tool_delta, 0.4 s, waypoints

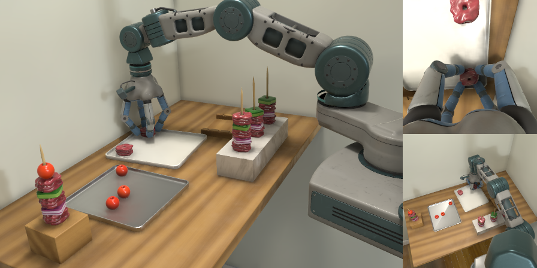R -180 480 1158, 0 100 0, -32 0 95, 37, tips 0 -30 157, 29 0 158, 0 26 157, -29 0 158. Base. Camera 507, -2 40 92, 100 5 0

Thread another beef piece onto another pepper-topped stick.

R464469436500500500485t500503499i493500498m500495498r508500498 B500500500
